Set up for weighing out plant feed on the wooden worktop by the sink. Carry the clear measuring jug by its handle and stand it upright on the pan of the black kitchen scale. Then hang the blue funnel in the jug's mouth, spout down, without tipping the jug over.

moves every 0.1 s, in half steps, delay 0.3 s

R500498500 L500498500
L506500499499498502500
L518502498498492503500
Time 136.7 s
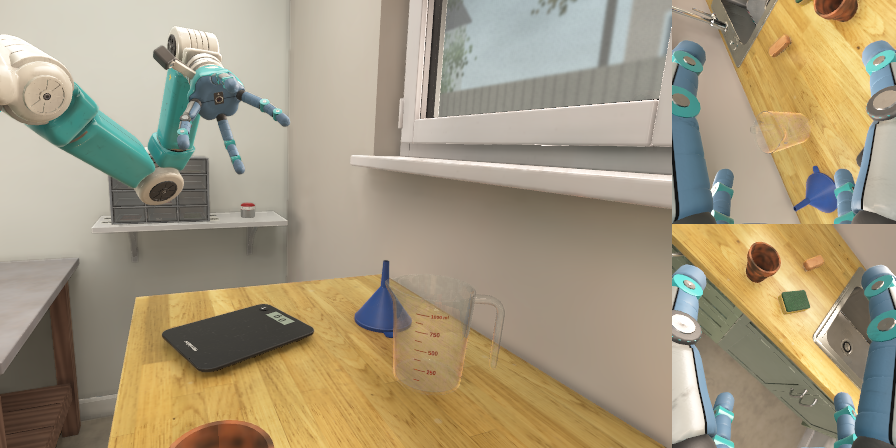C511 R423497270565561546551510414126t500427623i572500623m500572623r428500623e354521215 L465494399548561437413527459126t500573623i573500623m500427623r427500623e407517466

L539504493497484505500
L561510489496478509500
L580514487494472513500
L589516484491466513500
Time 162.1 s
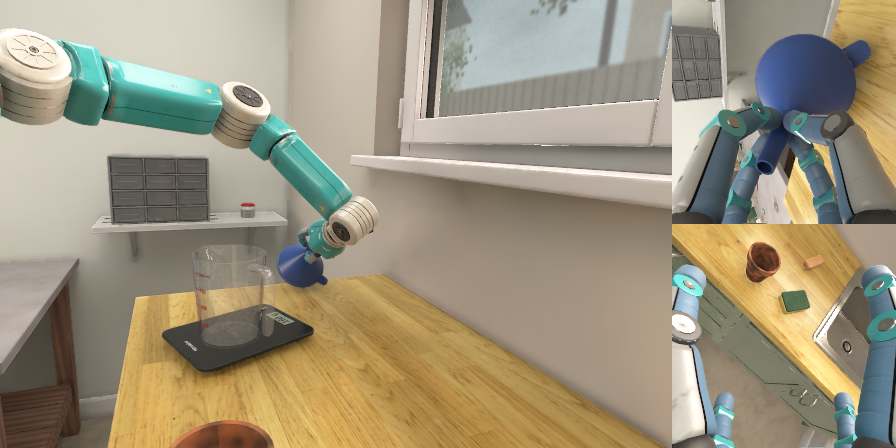C511 R423497270565561546551510414126t500427623i572500623m500572623r428500623e354521215 L490557474459544580584553514013t500509623i512500623m500483623r486500624e457490445

L520554461484500491500m502511495
L515554469487500494500t501492496m502511495r513500493
L509548477t501491495m502511495r516500490
L505538486t501490495i490500496m502513495r519500489
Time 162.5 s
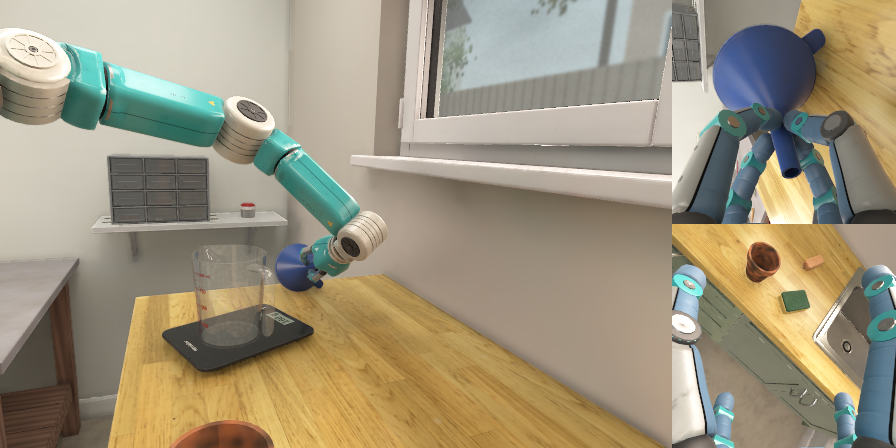C511 R423497270565561546551510414126t500427623i572500623m500572623r428500623e354521215 L494566466459554574587548513012t500510623i511500622m500484622r485500625e459496440

L503526492i488500495m503514495
L502516497t501491495m503515494
L500510500495500497500i483500491r517500490
hold
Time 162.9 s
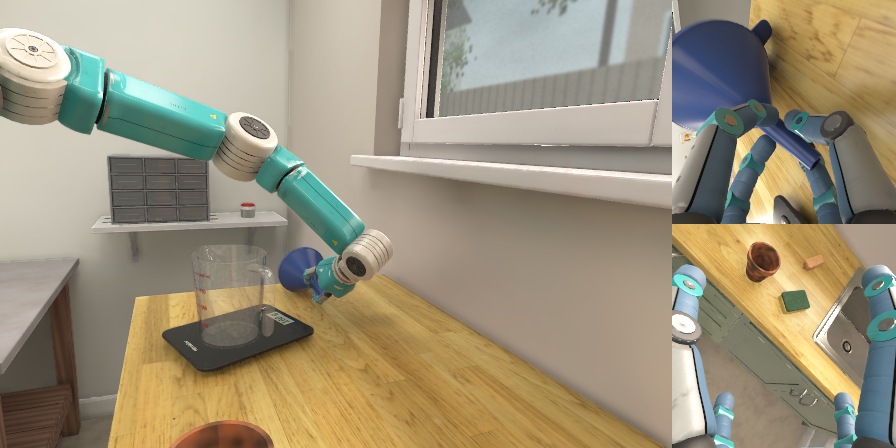C511 R423497270565561546551510414126t500427623i572500623m500572623r428500623e354521215 L496575461459556572587548512014t500509623i516500624m500482622r484500625e461503435

hold
hold
L500500500496500499500t500496498i489500496m500510498r512500494
L500498500498500499500t500522506i515500505m500485506r486500503
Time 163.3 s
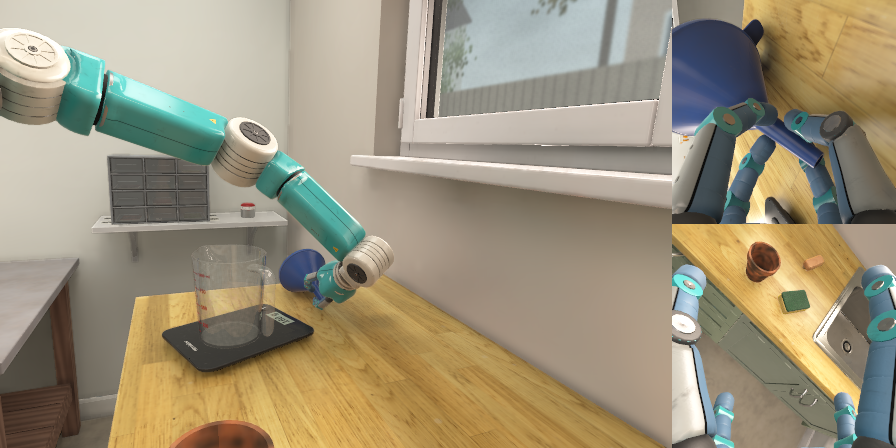C511 R423497270565561546551510414126t500427623i572500623m500572623r428500623e354521215 L496577461460556573587547513015t500510623i516500624m500482622r484500625e461503434

L500496500t500551504i546500503m500457505r454500502
L499492502t500555501i556500499m500447501r444500498
L499480502t500544494i546500495m500456495r453500494
L499480494494498498500t500525493m500476494r454500490
L502474494487494494500r455500486
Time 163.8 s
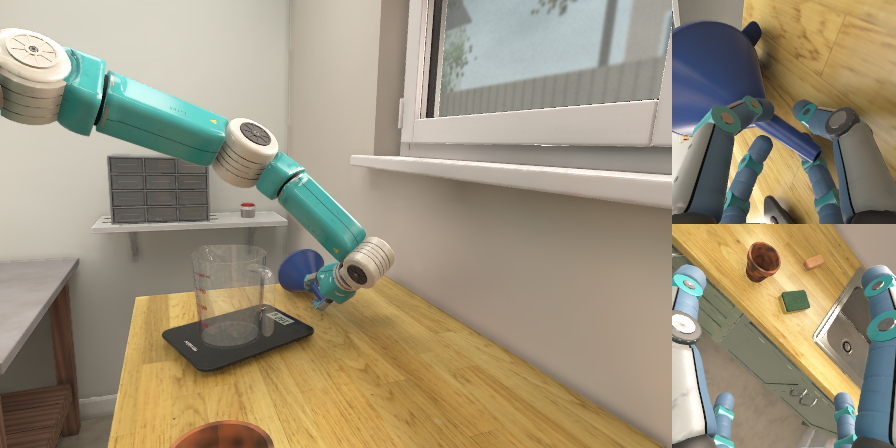C511 R423497270565561546551510414126t500427623i572500623m500572623r428500623e354521215 L496577460460555573587547513044t500528629i527500628m500471627r473500628e461503434

L505466493484492489500t500504499r458500484
L503460500477490484500t500501500r464500483e488446538
L499454509474486482500t500499500i501500500r481500488e479436544
L496448517472484481500r507500504
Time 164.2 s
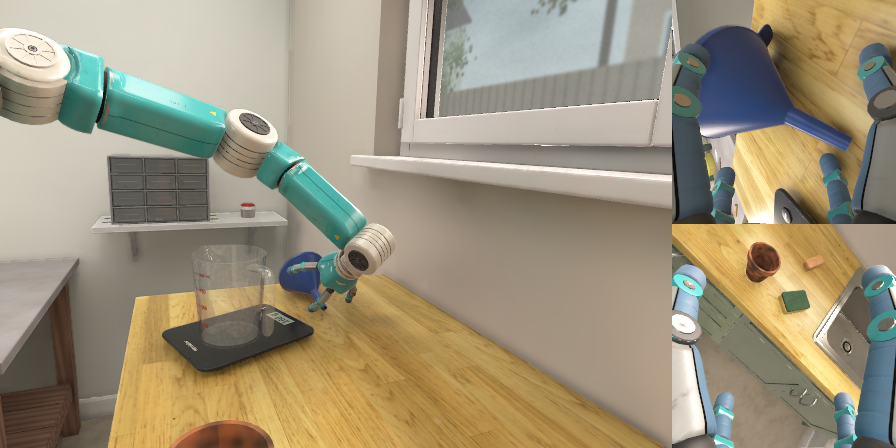C511 R423497270565561546551510414126t500427623i572500623m500572623r428500623e354521215 L496571460459559570588545513126t500572623i571500624m500428624r441500627e460498437

L493450520472484481500r517500510
L490454525471484482500r518500510
L487460530471486482500
L486464534472486481500
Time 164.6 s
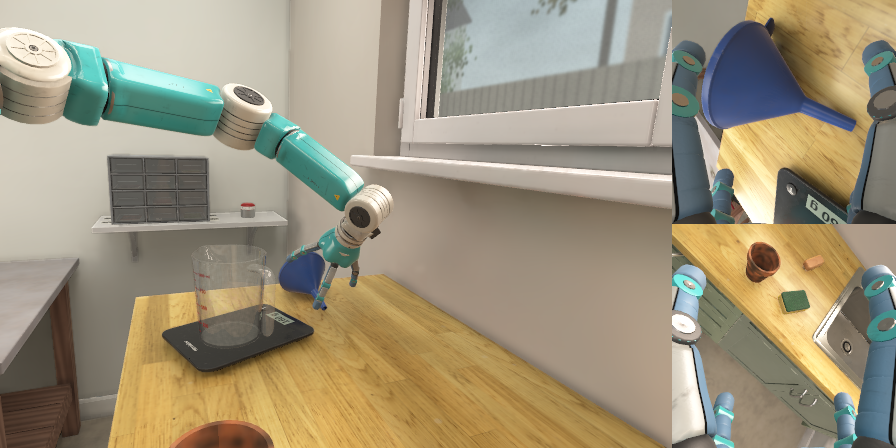C511 R423497270565561546551510414126t500427623i572500623m500572623r428500623e354521215 L497563461463575554592536514126t500573623i573500623m500427623r409500613e456486446

L482468536472484481500
L481472538470484479500
L480476539470486479500
L477482540472486481500
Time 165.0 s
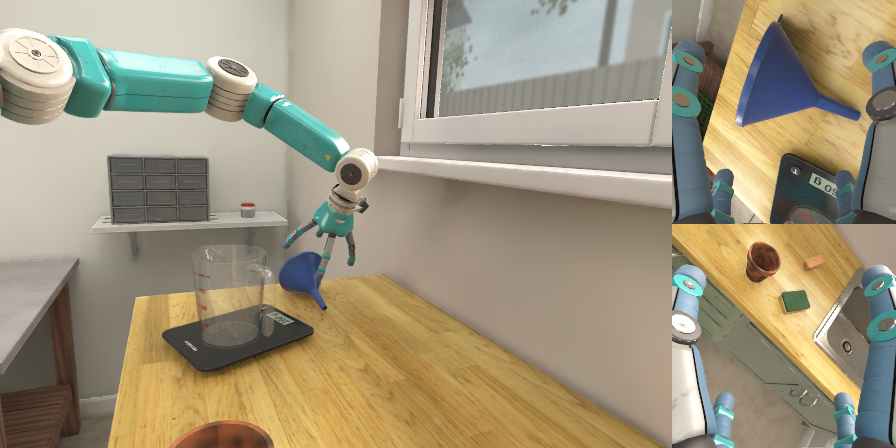C511 R423497270565561546551510414126t500427623i572500623m500572623r428500623e354521215 L494554467471591530595525518126t500573623i573500623m500427623r427500623e445470456

L475488539471484482500
L475492539471484482500
L476496537472486481500
L477502533472486481500
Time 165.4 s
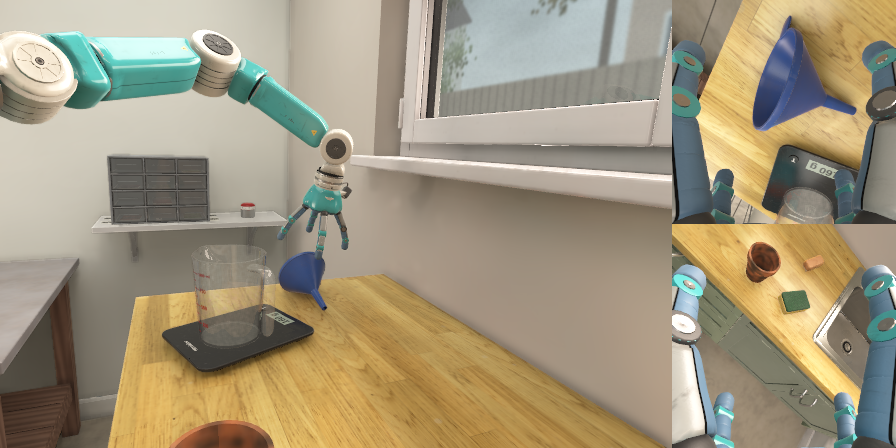C511 R423497270565561546551510414126t500427623i572500623m500572623r428500623e354521215 L491550474481598510596516523126t500573623i573500623m500427623r427500623e439461459

L479506530472484481500
L482508526472484481500
L484510523472486481500
L487512518474486482500
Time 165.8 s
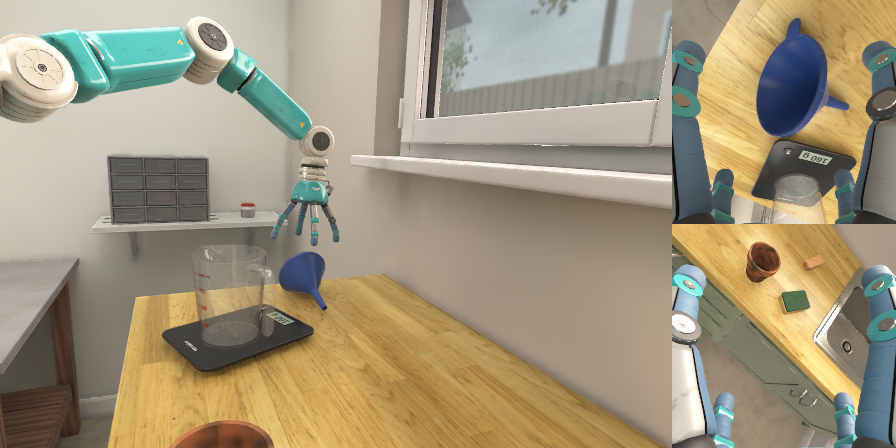C511 R423497270565561546551510414126t500427623i572500623m500572623r428500623e354521215 L486550481495599488595508531126t500573623i573500623m500427623r427500623e435457460

L491512513475488483500
L494508508482492487500
L497504505489494492500
hold
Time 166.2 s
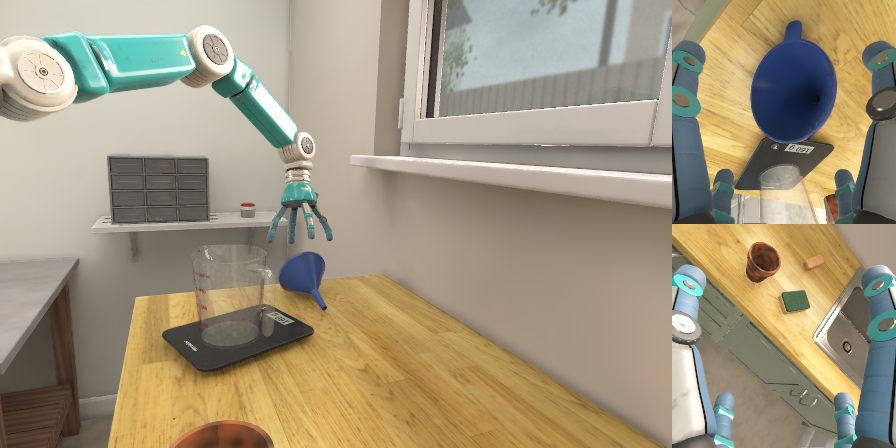C511 R423497270565561546551510414126t500427623i572500623m500572623r428500623e354521215 L483552486512594469591502540126t500573623i573500623m500427623r427500623e435460461

hold
hold
Li501500499r499500500
Li507500497r493500497
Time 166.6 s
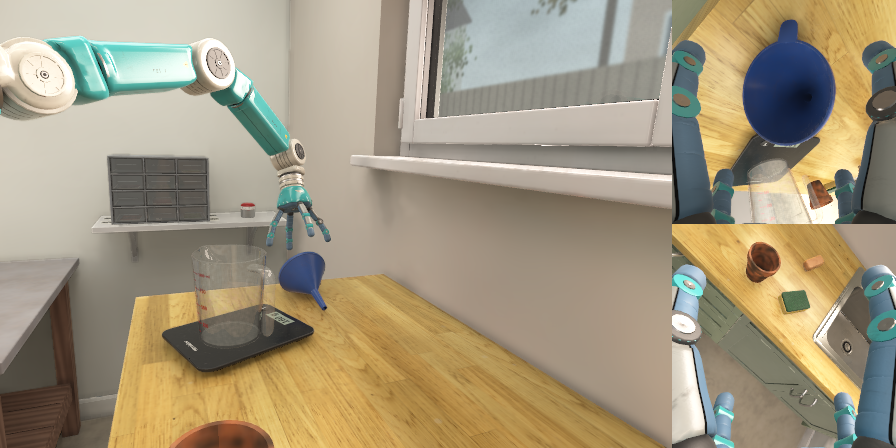C511 R423497270565561546551510414126t500427623i572500623m500572623r428500623e354521215 L483554487519590461590500545126t500573623i573500623m500427623r427500623e435464462

Li514500492r488500494
Li520500488r484500491
Lr482500488
Li512500491r488500492
Lr492500494
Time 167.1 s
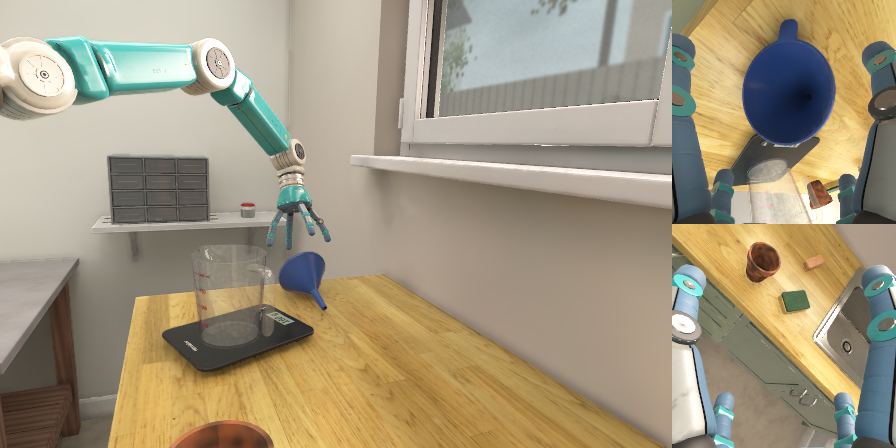C511 R423497270565561546551510414126t500427623i572500623m500572623r428500623e354521215 L483554487519590461590500545126t500572623i584500617m500427623r417500618e435464462

hold
hold
L500504497r499500499
L500510493500498500500
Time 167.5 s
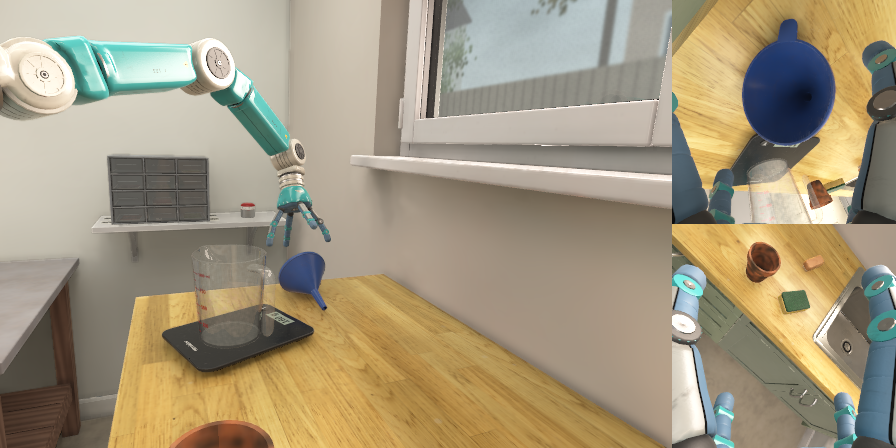C511 R423497270565561546551510414126t500427623i572500623m500572623r428500623e354521215 L483554487519590461590500545126t500573623i595500609m500427623r405500610e435464462

L500520486498496499500
L504528481498494499500
L506536477500492500500
L506540477500494500500
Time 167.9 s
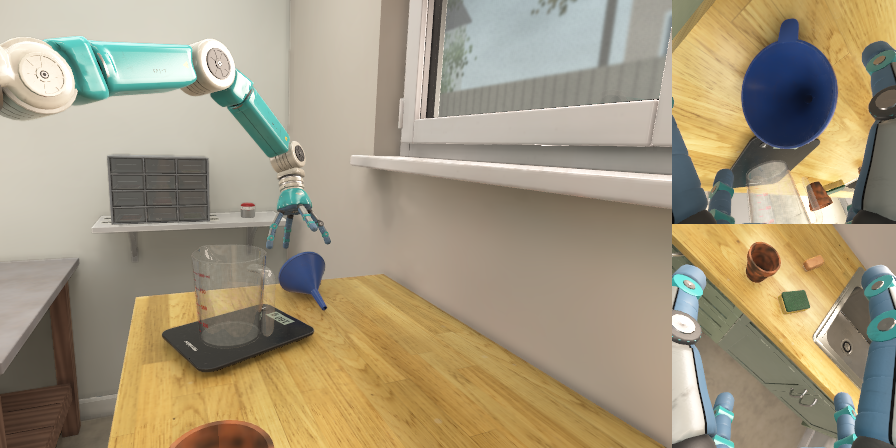C511 R423497270565561546551510414126t500427623i572500623m500572623r428500623e354521215 L483555486520590461589500545126t500572623i596500608m500427623r405500610e435464462

L508538479
L508534481500498500500
L506524487
L502514494
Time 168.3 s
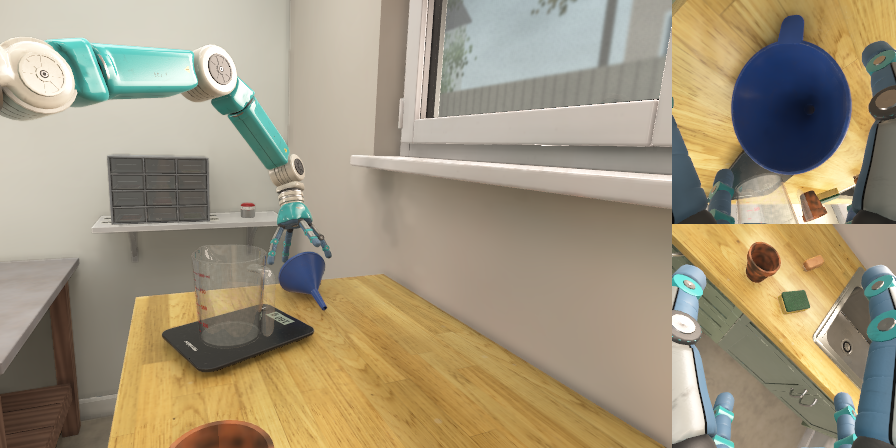C511 R423497270565561546551510414126t500427623i572500623m500572623r428500623e354521215 L484565481522590462587500549126t500572623i596500608m500427623r405500610e436468462

L501506498
hold
hold
hold
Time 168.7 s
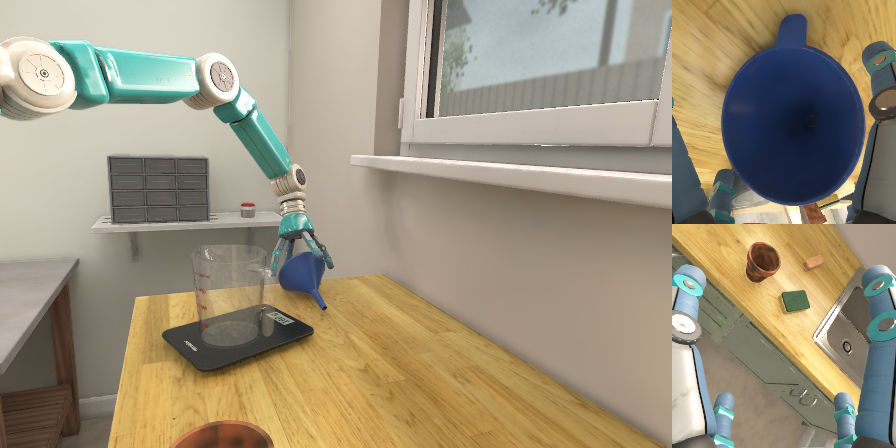C511 R423497270565561546551510414126t500427623i572500623m500572623r428500623e354521215 L485569479522590462587500550126t500572623i596500608m500427623r405500610e437470462

Lt500498500m500500499
Lt500493503m500511504
Lt500492503
Lt500493502m500511503
Lm500508502
Lt500498500
Lt500497500m500505500
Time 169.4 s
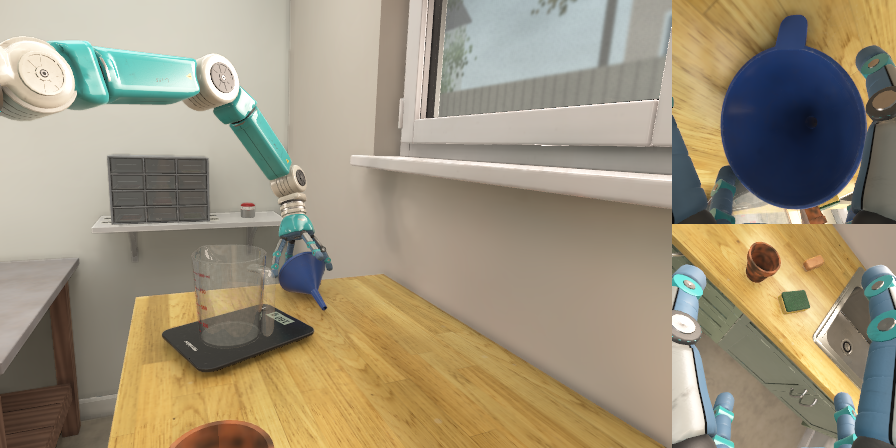C511 R423497270565561546551510414126t500427623i572500623m500572623r428500623e354521215 L486569479522590462587500550120t500567625i596500608m500433626r405500610e437471462

Lt500496500m500505500
hold
Lt500494501m500508501
Lt500491501m500511501
Lt500489501
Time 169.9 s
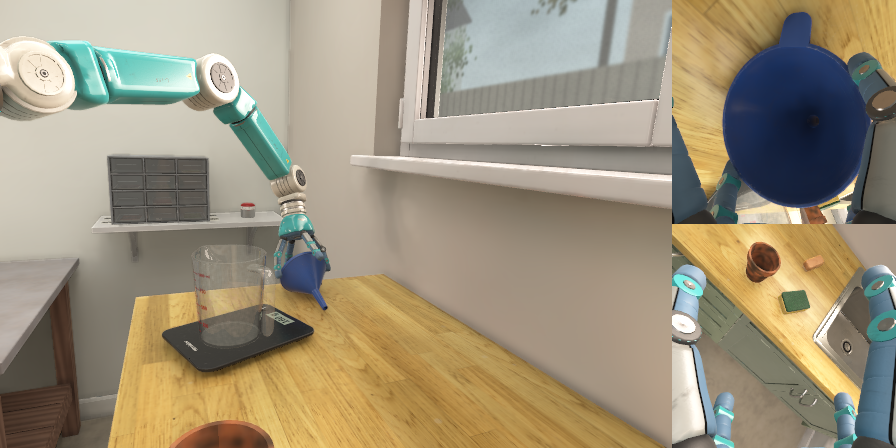C511 R423497270565561546551510414126t500427623i572500623m500572623r428500623e354521215 L486569479522590462587500550108t500563625i596500608m500441627r405500610e437471462

L498494499t500488502
L498484499t500486502
L500466497504500501500
L500440493510502502500
L499416484515504506500
L498400474523504509500
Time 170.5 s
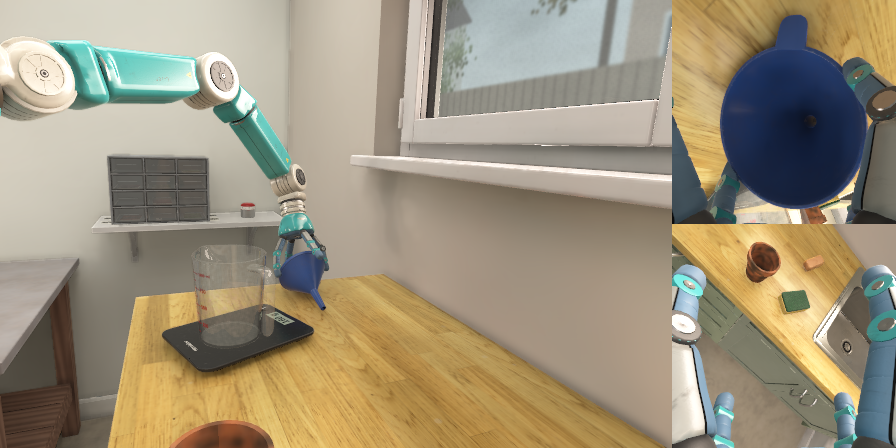C511 R423497270565561546551510414126t500427623i572500623m500572623r428500623e354521215 L485567478522590462587500550105t500558626i596500608m500439626r405500610e436467462

L496394468528506512500
L493394461528506512500
L488396455530506513500e469408454
L482400446531506512500e474410440
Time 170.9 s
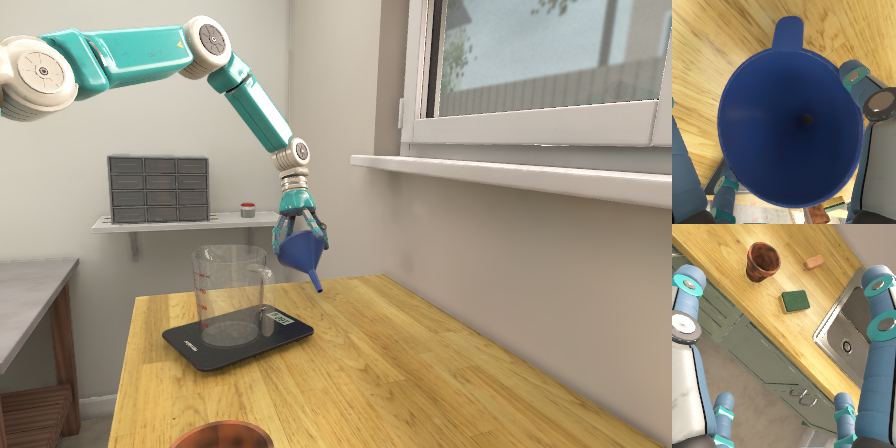C511 R423497270565561546551510414126t500427623i572500623m500572623r428500623e354521215 L485549475516596475588498548105t500557626i596500608m500438626r405500610e431447457

L478406441531506512500
L475414431530506513500e483422420
L471422423529506515500e465444449
L467430418530506516500e447474495
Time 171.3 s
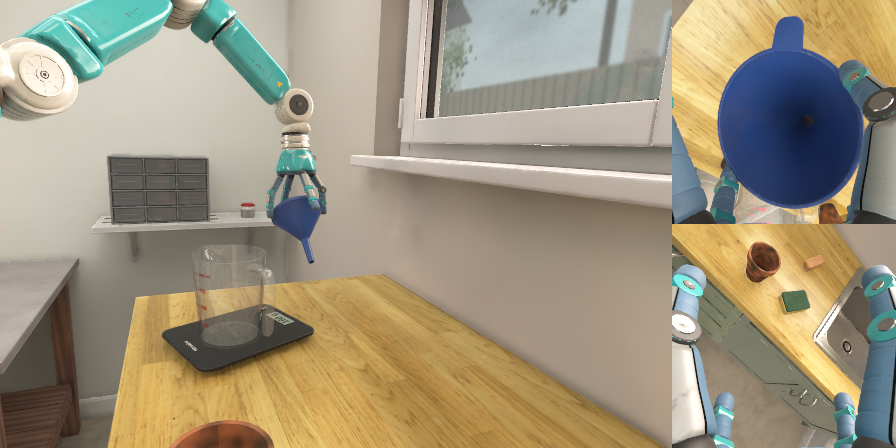C511 R423497270565561546551510414126t500427623i572500623m500572623r428500623e354521215 L482530466507600494590496543105t500557626i596500608m500438626r405500610e426431449

L462436418532506513500e453494518
L461446416534504511500e476498513
L460458411532504513500e505504506
L460480406531506515500e535522512
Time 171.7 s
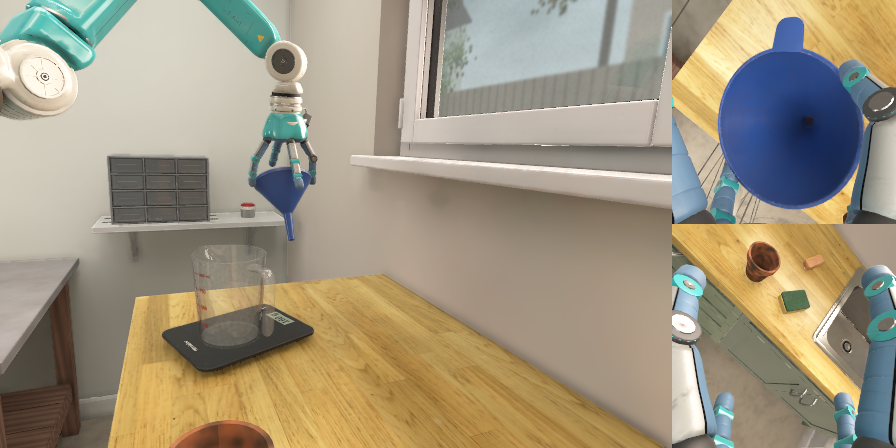C511 R423497270565561546551510414126t500427623i572500623m500572623r428500623e354521215 L476514450497598517593497537105t500557626i596500608m500438626r405500610e419419438

L461498412530506513500e565544519
L469514429526504511500e579556519
L480524452519502508500e576556509
L484528460515502506500e566536485
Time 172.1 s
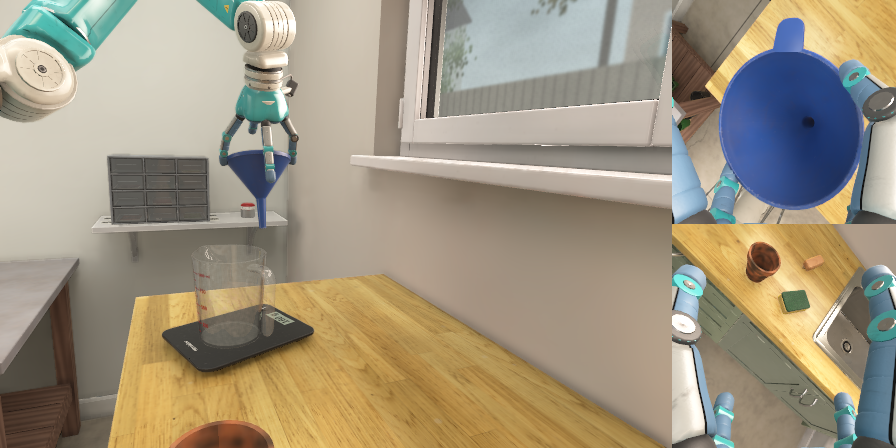C511 R423497270565561546551510414126t500427623i572500623m500572623r428500623e354521215 L466505429489589545595496531105t500557626i596500608m500438626r405500610e423423442

L488532462515502506500
L488554465513502506500
L492576470511502505500
L494584481508502503500e560524428
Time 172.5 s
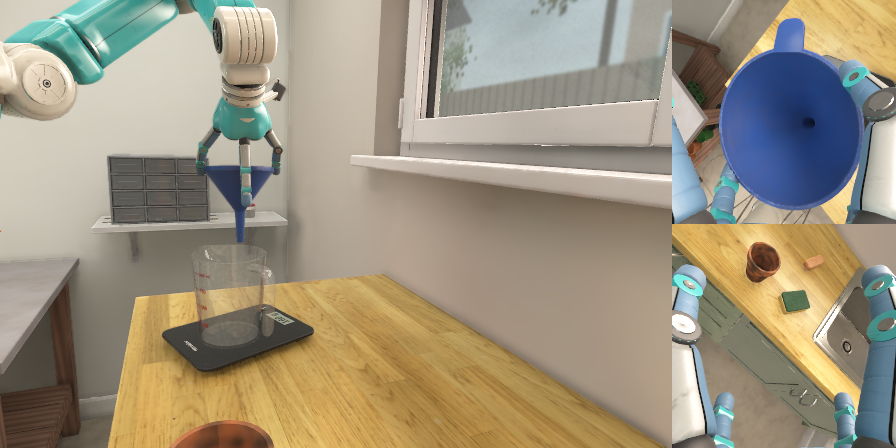C511 R423497270565561546551510414126t500427623i572500623m500572623r428500623e354521215 L462509420485581557596497529105t500557626i596500608m500438626r405500610e434430442

L496582492e553546466
L496566502499500502500e539548493
L495548504e528540502
L497530500e517530504
